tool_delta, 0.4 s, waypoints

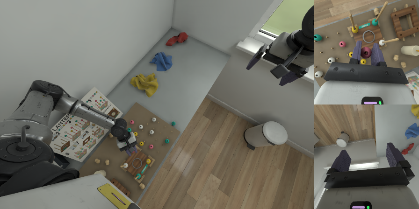R 345 342 253, 0 100 0, -83 0 56, 94. L -139 788 42, 29 74 -60, -90 1 -43, 27. Base. Camera 1790, 0 92 38, 100 0 0

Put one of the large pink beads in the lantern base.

R500500500 L463500541500500500494 B500500500
